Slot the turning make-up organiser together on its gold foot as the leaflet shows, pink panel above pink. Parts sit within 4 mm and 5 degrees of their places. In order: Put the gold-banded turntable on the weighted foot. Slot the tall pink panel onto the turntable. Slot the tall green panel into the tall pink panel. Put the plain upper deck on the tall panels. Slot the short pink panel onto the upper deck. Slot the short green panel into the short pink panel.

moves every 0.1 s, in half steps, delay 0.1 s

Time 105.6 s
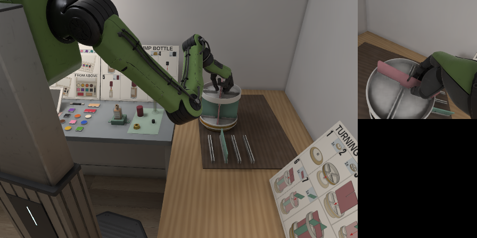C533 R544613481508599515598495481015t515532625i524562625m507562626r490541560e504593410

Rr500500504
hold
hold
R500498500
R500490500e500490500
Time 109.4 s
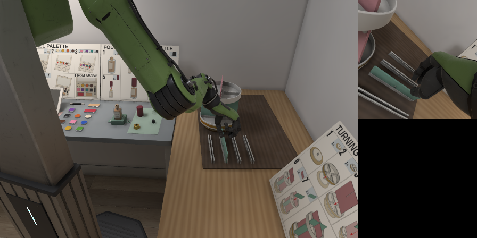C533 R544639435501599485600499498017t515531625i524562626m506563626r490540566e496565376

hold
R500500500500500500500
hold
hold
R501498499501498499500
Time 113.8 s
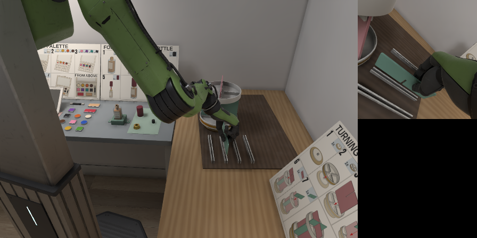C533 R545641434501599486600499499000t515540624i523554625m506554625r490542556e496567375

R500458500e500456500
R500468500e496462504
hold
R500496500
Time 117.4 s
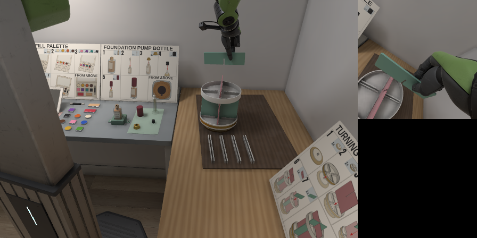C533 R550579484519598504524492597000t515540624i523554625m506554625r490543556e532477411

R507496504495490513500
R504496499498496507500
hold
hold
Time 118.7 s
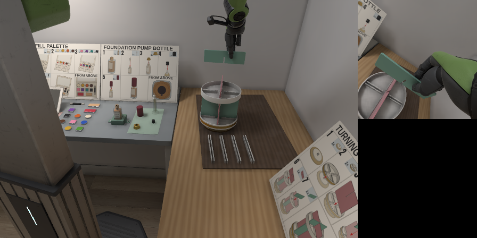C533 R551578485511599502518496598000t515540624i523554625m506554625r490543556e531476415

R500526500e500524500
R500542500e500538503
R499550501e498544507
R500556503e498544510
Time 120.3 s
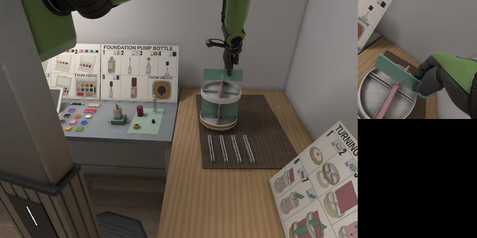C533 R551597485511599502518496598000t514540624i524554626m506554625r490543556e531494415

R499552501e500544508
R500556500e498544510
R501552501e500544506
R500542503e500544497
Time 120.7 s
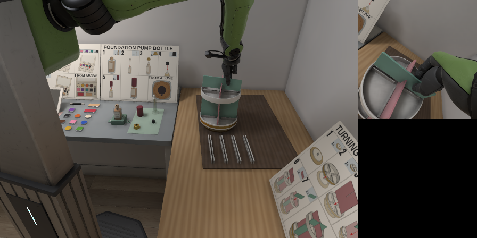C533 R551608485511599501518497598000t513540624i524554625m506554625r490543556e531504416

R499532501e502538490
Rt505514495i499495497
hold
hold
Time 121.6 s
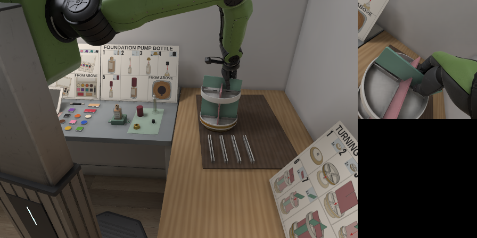C533 R551612486511599502518496598000t512540624i524554624m506555625r490543556e531510415

R499452499e500456497
R497456497e500458500
R499472499e500472500
hold
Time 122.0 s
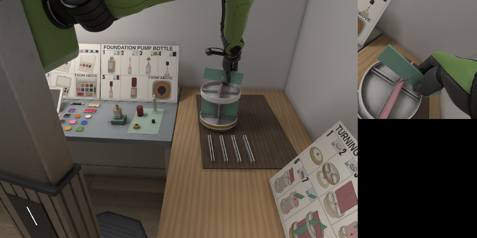C533 R551603485511599502518496598000t513540624i524554625m506555625r490543556e531501415

hold
hold
Rt506514495i499494498
R497498500
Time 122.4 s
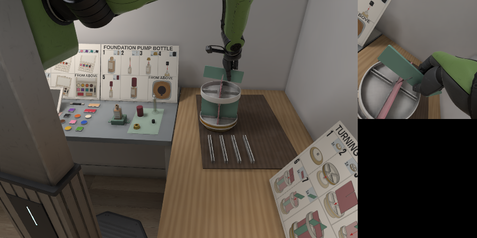C533 R551602485511599502518496598000t513540624i524554625m506555625r490543556e531500415

R497500500500500497500
R496502501500502492500
R494502503500502486500
R493500501500502483500
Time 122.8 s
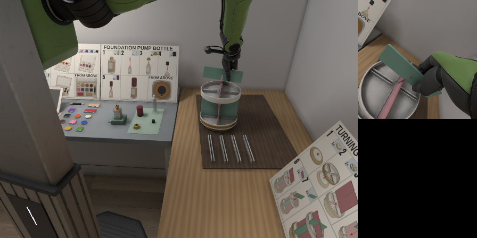C533 R551603485513599502518496598000t514540624i524555625m506554625r490543556e531500415

R493498501500502486500
hold
hold
hold
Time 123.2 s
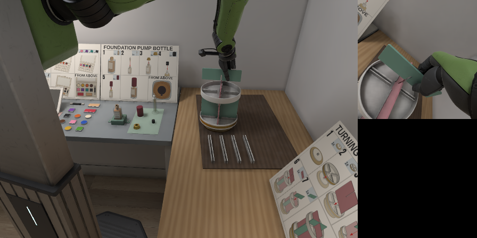C533 R550602486523597502519494598000t514540624i524555625m506554625r490543556e531499416

R504498499500498503500
R507498499500494503500
R504498499500494503500
Rt506514495i498493498
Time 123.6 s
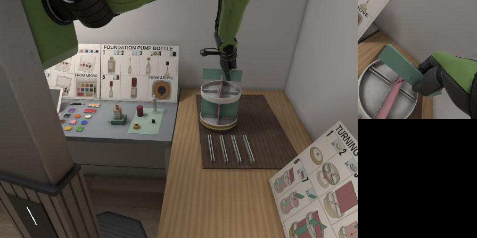C533 R551602486521598502517494598000t514540624i524555625m506554625r490543556e531499415

hold
hold
R500504500
R500516500i498492497e500516500
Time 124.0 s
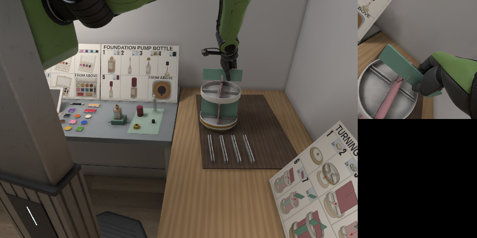C533 R551602486521598503516494599000t515540624i524555626m506554625r490543556e531500415

R500534500e498532504
R499548501e498540507
R500552503e498544510
R500550503e498542507
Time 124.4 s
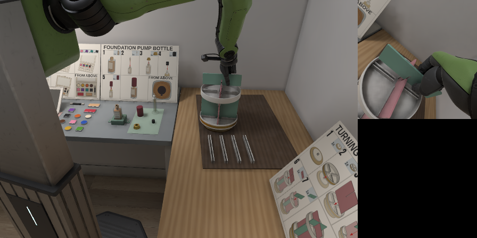C533 R551609485521598502516494599000t515540624i524555626m506554625r490543556e531506415

R501544501e500544500
R500528500e502536493
R497518497t501515494e500518494
hold
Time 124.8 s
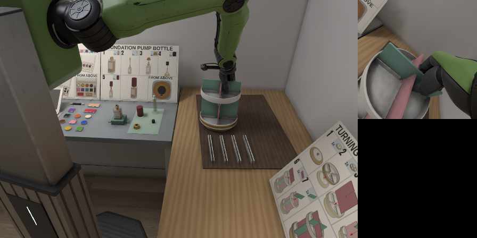C533 R551616486521598503516494598000t517539624i524553625m506553624r490543556e531514415

hold
hold
hold
R500508494e502498496
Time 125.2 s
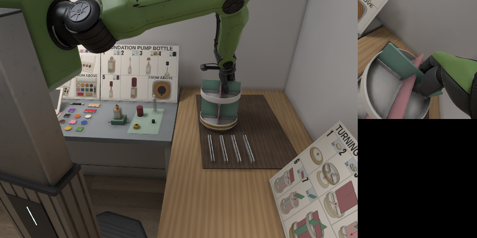C533 R551616486521598503516493598000t516539624i524552625m506553624r490543556e531515415

R500494494e502484496
R500474494e502470493
R499454496e502458493
R497444497e500454494
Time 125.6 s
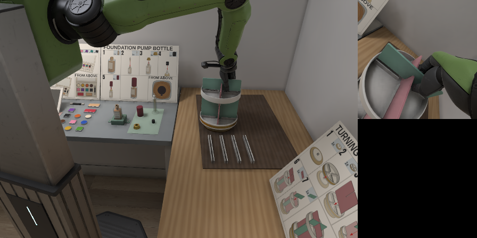C533 R552613486520598503516494599000t516539624i524553625m506553624r490543556e531511415

R496450498e500454500
R499462499e498458507
R500482500e500476506
hold
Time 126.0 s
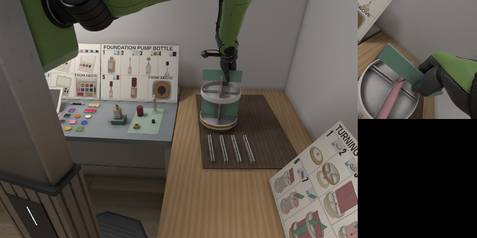C533 R551603486521598503516494599000t516539624i524553625m506553624r490543556e531501414

R500502500
hold
hold
R500496503500498503500
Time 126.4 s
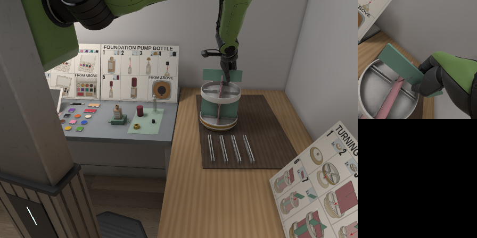C533 R551603485521598503516494599000t516539624i524553625m506553624r490543556e531501414

R501492504501498504500
R501494504500498503500
hold
hold
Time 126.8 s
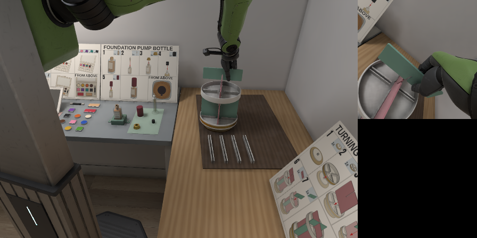C533 R551602486519598503515494599000t516539624i524553625m506553624r490543556e531501414

hold
R500508500e500512497
R500526500e500528497
R500542500e500540500
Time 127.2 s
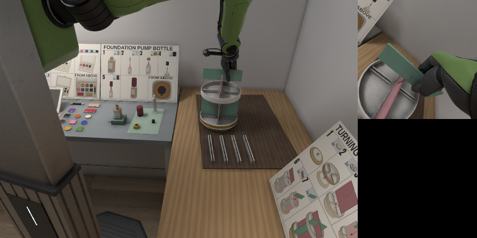C533 R551603486519598503514494599000t516539624i524553625m506553624r490543556e531501414

R500552500e500544506
R500554503e500544508
R500550503e498544504
R499538501e502546493
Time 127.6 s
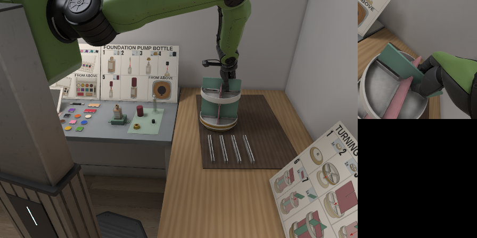C533 R551615486519598502515495599000t516539624i524553625m506553624r490543556e531510415

R499522501e502532490
hold
hold
hold
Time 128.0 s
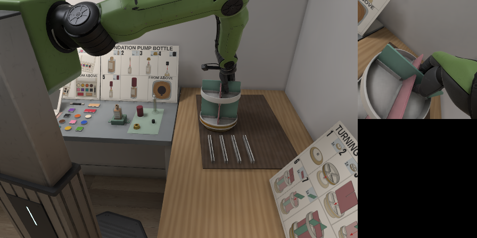C533 R551616487520598504515493599000t515538624i523552624m506552623r490543556e531516415

hold
hold
Rt501511497i499498499m500497499
Rt500502500i500499500m500499500
R502518493500500503500t500499500i500501500m500501500
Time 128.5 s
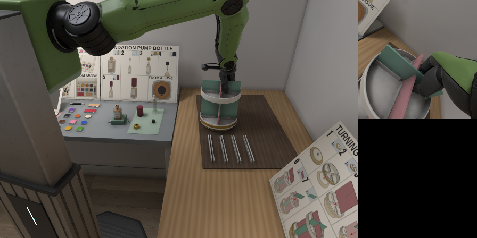C533 R551616487520598504515493599000t515538624i523551624m506552623r490543556e531516416

Rt500498500i500503500m500503500
Rt501497499i500505500m500505500
Rt502495500i501510501m500509502r500499502
R500512494t502495499i501511501m500513504r500499505
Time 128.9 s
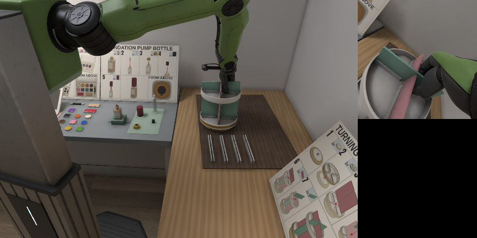C533 R551617487519598504515493599006t513532625i523554624m506552621r490543556e531516415

Ri501510501m501516507r500497506
Rt500494500i500512501m501522508r500498506
R500506497t500491500i500516499m501531507r500499505
R500506500i499515499m501532507
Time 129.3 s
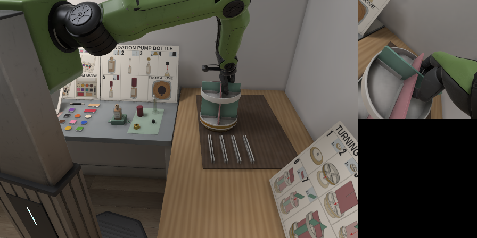C533 R551617486519598504515493599020t515527624i524567625m506556620r490540562e531516414

R501502501t500495500i500504500m500511501r500500502
Rt500497501i500497501m500494499r500500503
Rt500497501i500495501m500490499
Ri500497500m500493499r500500503
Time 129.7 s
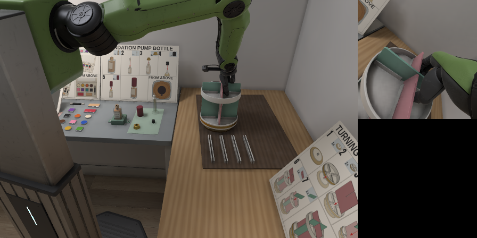C533 R551618487519598504515493599045t515520624i524577625m507581626r490540564e531516414

R500500497r500501503
R499492499t501498500
R500478500t501500500e500480494
R500462500t500501500r500500499e502468493
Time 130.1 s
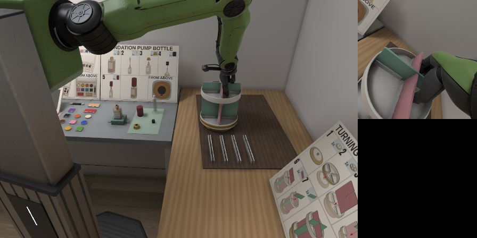C533 R551617486519598504515493599041t515518625i524574625m507575625r490540567e531515414

R499448499e502460490
R497442497500500500500e502458487
R499446499e500458492
R500450497497500500500e500456497
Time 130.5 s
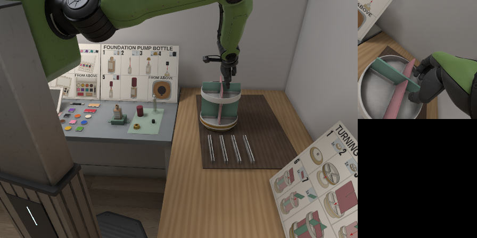C533 R551609487518598505514492599041t515519625i524574625m507575625r490541566e531507412

R500450497e500456497
R499452499e500456497
R497450497e500456500
R497450497e500456500
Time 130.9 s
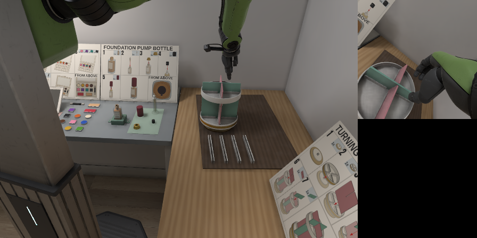C533 R552597487518598506514492599040t515519625i524574625m507575625r490541566e531497412

R499454496e500456500
R500464497e500456508
R499476499e500468508
hold
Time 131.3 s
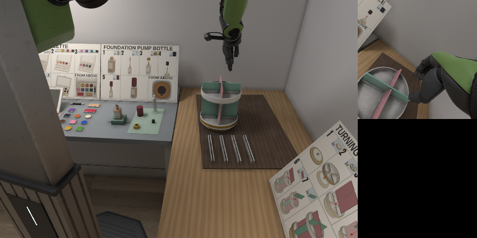C533 R551588486518598505514492599040t515519625i524574625m507575625r490541566e531487413

hold
hold
hold
R500500500
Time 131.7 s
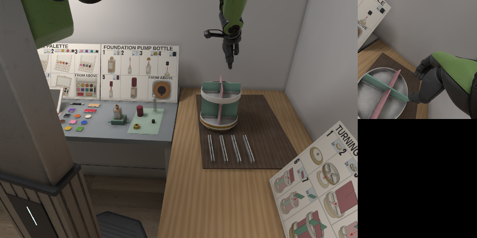C533 R551587486518598504514493599040t515519625i524574625m507575625r490541566e531486413

hold
hold
hold
hold
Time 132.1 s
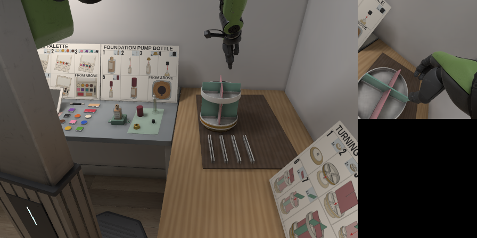C533 R551587486518598504514493599040t515519625i524574625m507575625r490541566e531486413

hold
hold
hold
hold
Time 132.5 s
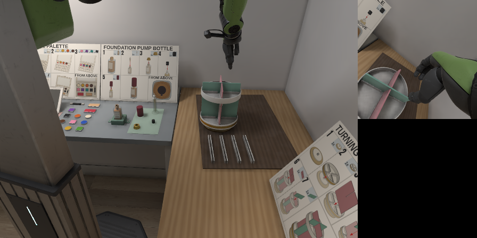C533 R551587486518598504514493599040t515519625i524574625m507575625r490541566e531486413

done
